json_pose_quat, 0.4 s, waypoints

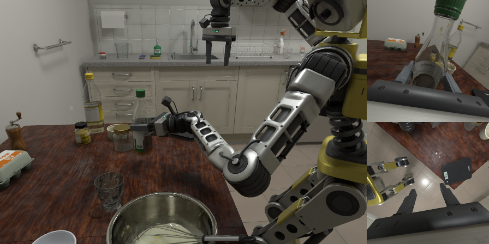R 409 54 1120, 1 0 -100, 100 4 1, 60. L 572 312 920, 96 21 -18, 22 -98 0, 64. Camera -11 911 1261, 51 -77 -38, -83 -56 1
{"right": {"position": [0.409, 0.054, 1.120], "rotation": [0.001, 0.693, 0.721, 0.004], "gripper": 0.060}, "left": {"position": [0.572, 0.312, 0.920], "rotation": [0.070, -0.763, -0.084, -0.638], "gripper": 0.064}}

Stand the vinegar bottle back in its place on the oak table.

{"left": {"position": [0.647, 0.442, 0.921], "rotation": [0.166, -0.739, -0.201, -0.621], "gripper": 0.054}}
